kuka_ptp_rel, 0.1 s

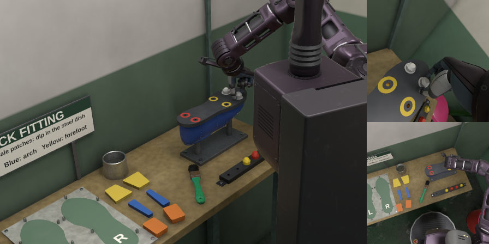R joints 113 10 -135 94 84 -75 135, 541 -87 161, 0 0 -100, 57 -82 0, 18, tips 12 19 105, 13 61 105, 6 37 55, -8 34 48, -18 34 43. Torso joints 700. Base. Camera -838 569 959, 82 -28 -50, -35 -93 -5

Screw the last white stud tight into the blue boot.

PTP_REL {A1 -0.50, A2 4.16, A3 1.36, A4 3.56, A5 -7.09, A6 3.16, A7 -6.68}
GRIP(19.3)
SET_middle({middle_x -0.5, middle_y -0.4, middle_z 1.6})
SET_little({little_x 0.4, little_y -0.1, little_z 1.3})
